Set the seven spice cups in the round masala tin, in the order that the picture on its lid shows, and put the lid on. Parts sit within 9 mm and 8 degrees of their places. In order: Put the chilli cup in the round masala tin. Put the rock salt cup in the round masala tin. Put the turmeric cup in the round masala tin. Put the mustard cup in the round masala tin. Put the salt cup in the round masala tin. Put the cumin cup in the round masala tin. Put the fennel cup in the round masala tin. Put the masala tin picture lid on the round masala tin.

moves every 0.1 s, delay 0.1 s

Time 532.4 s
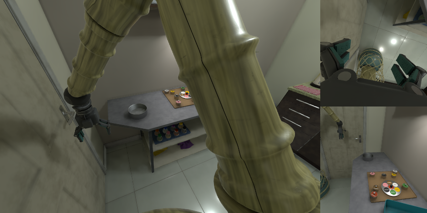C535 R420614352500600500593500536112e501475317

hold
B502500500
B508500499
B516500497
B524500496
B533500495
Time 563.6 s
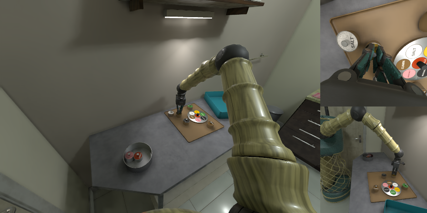C535 R545663462500600500600500495009e571529372

R499488500
R499474499
R496460494
R493454487e504467483
R485458476e502464480
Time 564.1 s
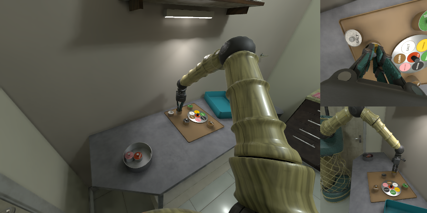C535 R544651460500600500600500494009e571522369

R478469465e497463478
R473482457e491465479
R472491453e488469482
R471496453e486473483
R471499452e485476484
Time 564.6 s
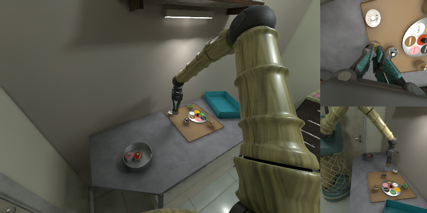C535 R531639439500600500600500494009e569503358

R472500452e483478485
R472499453e481478485
R471499453e479480484
R471499452e478481484
R472499452e477481483
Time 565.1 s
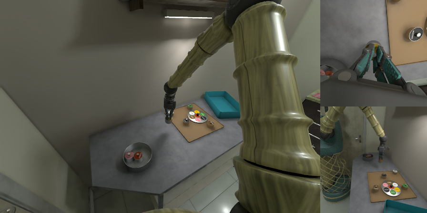C535 R514638411500600500600500494009e555487347

R472499453e476483484
R472499453e475484483
R472499453e474485483
R471499453e473486482
R471499453e472488481
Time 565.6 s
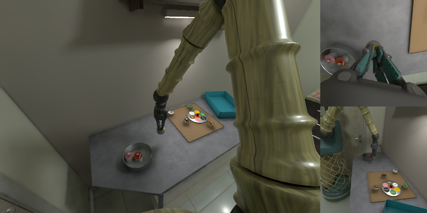C535 R500638388500600500600500494009e543480339

R472500453e471488480
R472501453e471490481
R473504454e469493483
R475507458e469496485
R480511468e473502492
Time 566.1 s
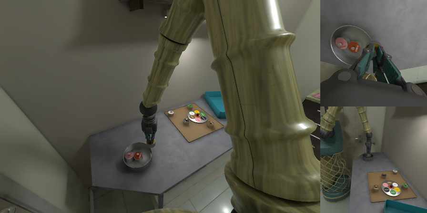C535 R485640363500600500600500494009e525474328

R487514478e478506499
R493511490e488506503
R498505497e496503503
Re501501502
hold
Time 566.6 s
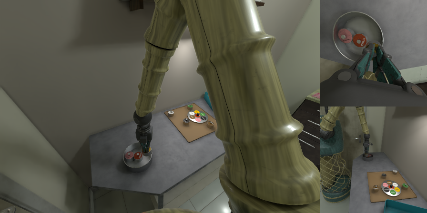C535 R480645355500600500600500494009e515475326

hold
R499505501
R499512501
R500520500
R500524500
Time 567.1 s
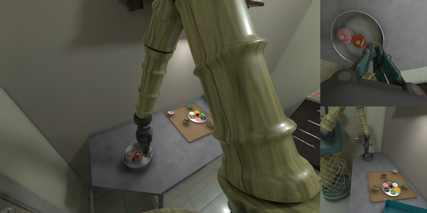C535 R480648356500600500600500494009e513477328

R499527499
R499526500
R500521500
R500514500
R500508499
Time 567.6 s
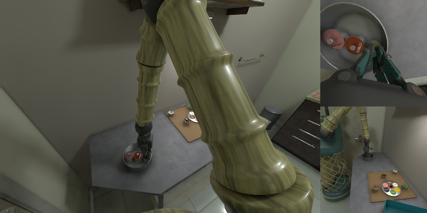C535 R480662355500600500600500494009e503488335

R500503499500500500513
hold
hold
R500500500
hold
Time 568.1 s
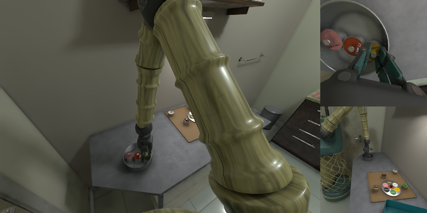C535 R480663355500600500600500494022e502488336

hold
R500488500
R501475501500499500500
R508465507500496500500
R516463516500493500524e547477493
R525473528500490500500e553487504
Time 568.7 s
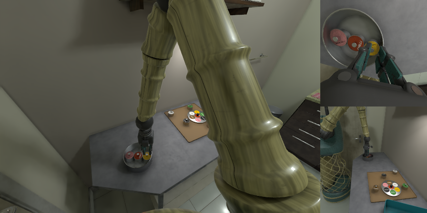C535 R483651358500600500600500498022e510482332

R532485536500487500500e553497515
R535495538500486500500e550505520
R536500538500485499500e548510521
R536501538500485499500
R536500539501485500500
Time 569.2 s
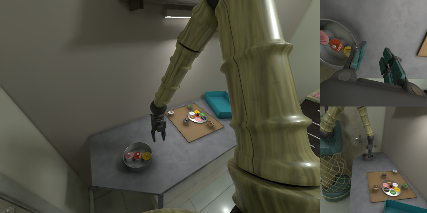C535 R500646376500600499597500524046e539480339

R536500538501486500500
R535501537501486499500
R534501538501486499500e545518512
R536500539501485500500e548520511
R537500538500486500500e545521509
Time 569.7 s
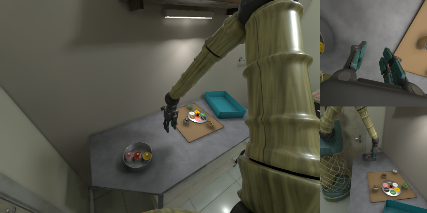C535 R522646399500600500585501552046e572491348

R536500538501486499500e541522507
R534500538501486499500e538523506
R534500537501486500500
R535501538501485500500
R535502538501486499500
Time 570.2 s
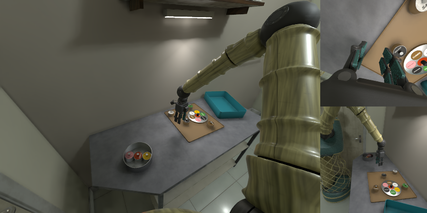C535 R540646418500600500570501571046e590501350

R533505536501487499500
R530508533500488500500e523528508
R523513524500492500500e515524508
R515516515e505517508
R505511507
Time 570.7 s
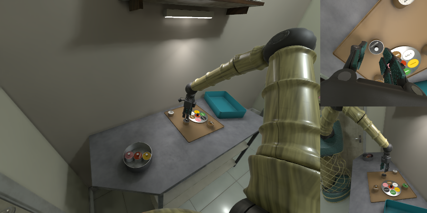C535 R557652435500600499554501584046e602517355

R499503502
R498500499
hold
hold
hold
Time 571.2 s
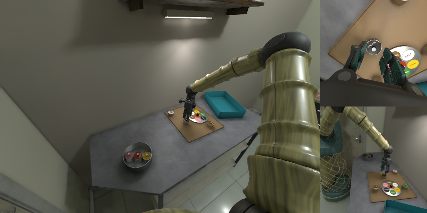C535 R557654436500600499554501584046e602518356

hold
hold
hold
R500510499
R499519499
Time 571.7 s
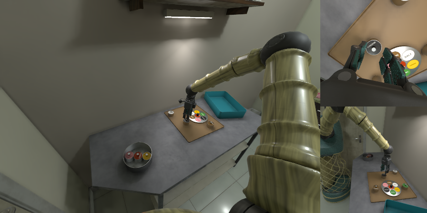C535 R557654436500600500554500584046e602518356

R499521500
R499516500
R500510499
hold
hold
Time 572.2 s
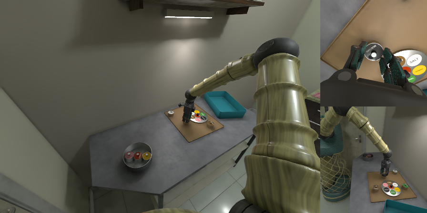C535 R557663436500600499554500584046e600522359

R500499499501500500460
R500499499500500500460
R499499500500500500460
R499500500500500500472
hold
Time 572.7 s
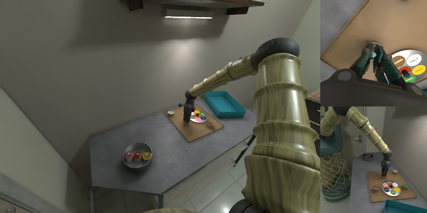C535 R557663436500600500554500584010e600522359

hold
hold
hold
R500488499e505495495
R499474499e507488490
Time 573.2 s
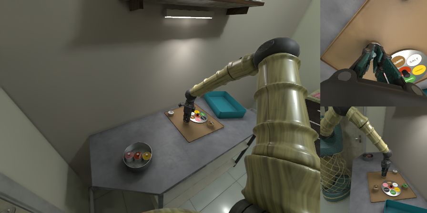C535 R557662436500600500554500584009e600522359

R495460496e506479485
R489455490e503474483
R479459481e497471483
R470470472e491472486
R464482466e485475489
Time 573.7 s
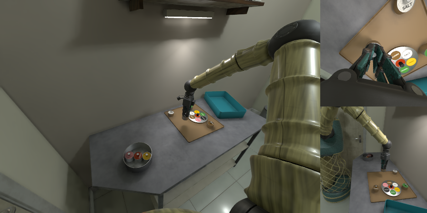C535 R551643430500600500554500584009e602511351

R461490464e481478493
R460496462e478480495
R460498463e476482497
R460500462e473483497
R460499463e472484497
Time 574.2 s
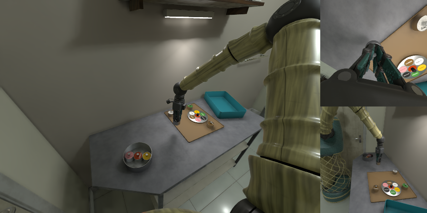C535 R528639408500600500554500584009e587496347

R460499463e470485497
R460499462e468485497
R461499463e467486496
R460498462e465486495
R460498462e464487495
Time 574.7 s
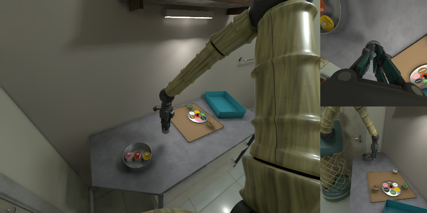C535 R506639388501600500554499584009e568487345

R461499463e463488494
R461500463e462490493
R460499463e461491492
R460498463e461491491
R460499462e460492489
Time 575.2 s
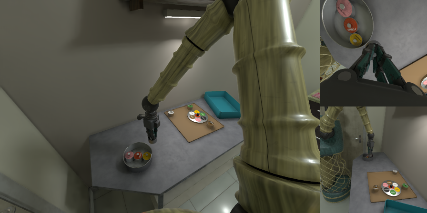C535 R487638370501600500554499584009e551482341

R460500463
R461501464
R463503464
R465507466
R473511475
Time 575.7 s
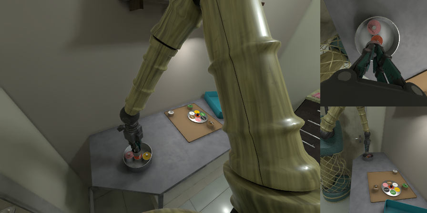C535 R465640350501600501555499584009e526478334

R482514484
R491510493e488507504
R497505498e499505505
Re501502503
hold
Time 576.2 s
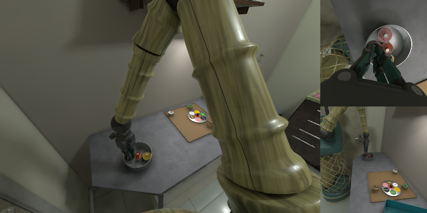C535 R458645344500600500554500584009e514480332

hold
hold
hold
R500505500
R500511500
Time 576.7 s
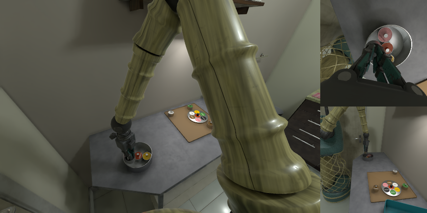C535 R459645344500600500555500584009e514481332

R499518500
R499523500
R500526500
R500525500
R500520499
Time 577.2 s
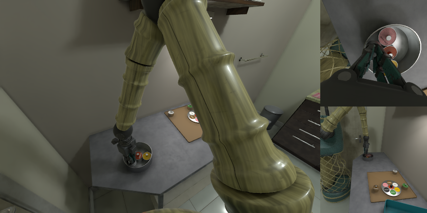C535 R458658344500600500554500584009e501488335

R500514499500500500500
R501508499
R500504500500500500513
hold
hold
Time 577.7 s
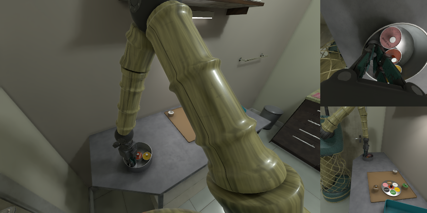C535 R458662344500600500554500584022e497491336

hold
hold
hold
R500487500
R501474502500500500524
R507465510
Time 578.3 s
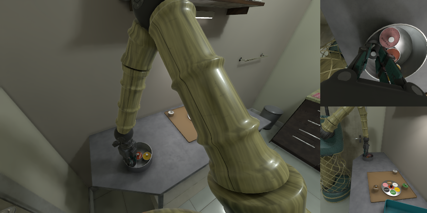C535 R459657345500600500555500584023e503487335

R513464521
R519475534
R523488543e549504521
R525496547e545510524
R526499547e540512522
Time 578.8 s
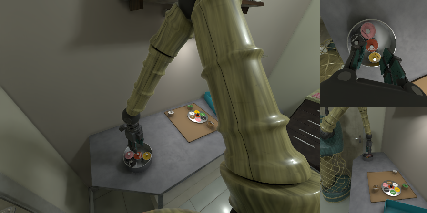C535 R469645363500600499554501584046e529485343

R526500546e535512519
R526500546e534513517
R526501547e532514515
R526501547e531515514
R525500546e530516514
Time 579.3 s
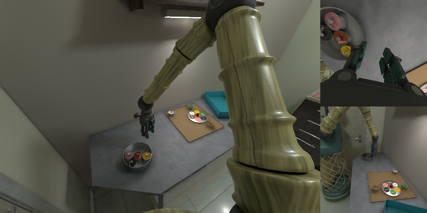C535 R484646389500600499554501584046e549493352

R525500546e528516513
R525500546e526516511
R526500547e524517511
R525500547e522518510
R525501546e520519510
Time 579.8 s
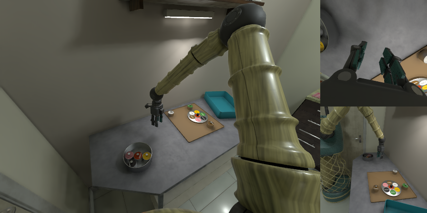C535 R498646414500600499554501584046e564504359

R525501546e518519510
R526499547e516519510
R525500546e514520510
R525501546e512522510
R525501546e509522510
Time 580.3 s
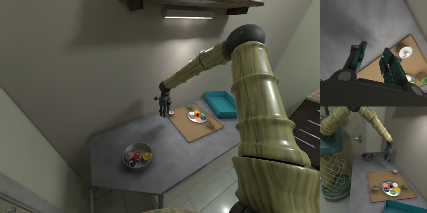C535 R511646437500600499554501584046e572514364

R526502546e506524511
R524504544e504525511
R522509540e501527512
R516514531e499524510
R510516519
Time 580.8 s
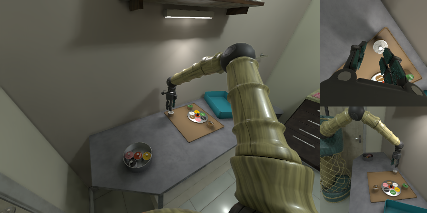C535 R526651462500600498554501584046e575530372

R504511509
R500504502
hold
R499500499
hold
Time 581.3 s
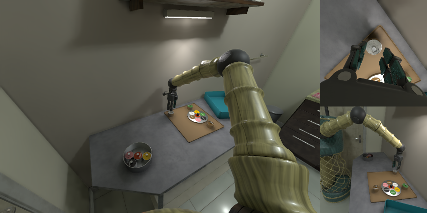C535 R527654464500600499554501584046e574533373

hold
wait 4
R499499499
hold
hold
hold
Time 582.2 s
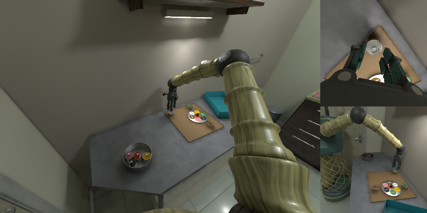C535 R527654464500600499554500584046e574533373

R499509500
R499519500
R499522500
R500518500
R500509499
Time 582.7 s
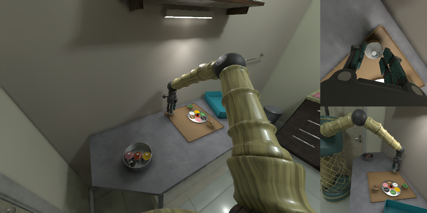C535 R526661464500600499554501584046e573537374

hold
hold
R499499500501500500460
R499499500501500500460
R500499500500500500460
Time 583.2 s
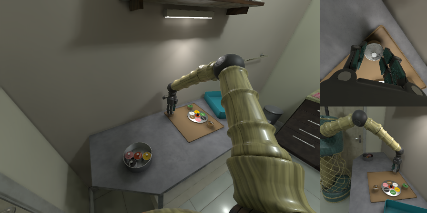C535 R526663464500600500554500584042e572538375

R500499499500500500467
hold
hold
hold
hold
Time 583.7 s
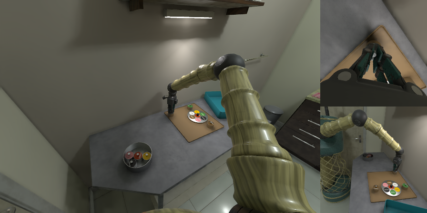C535 R527663464500600500554500584009e572538375

R499488500
R499475499
R497461494e507478491
R493455487e509472487
R486459476
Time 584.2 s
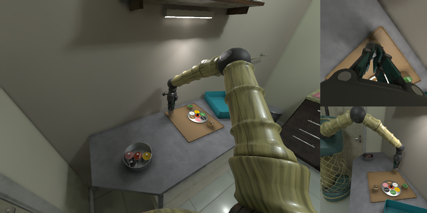C535 R526651462500600500554500584009e574532372

R481470464
R477481457
R475490454
R474496453e495477488
R474499453e494480489
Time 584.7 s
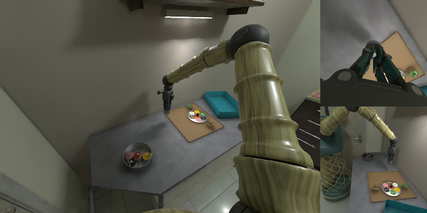C535 R513639439500600501554499584009e574511362

R474500452
R474499451
R474499452
R474499453
R474499453e484483490
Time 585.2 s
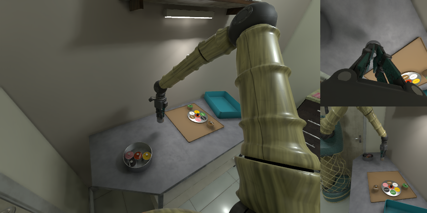C535 R499638413500600501554499584009e566499355

R475499453
R475499452
R474499452
R474499453499500500500
R474501453
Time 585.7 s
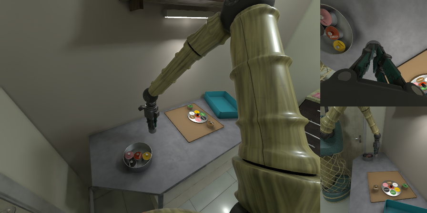C535 R485638388500600501554499584009e552489348

R476504455e472489489
R477507457e471492491
R482512467
R489515479
R495511490
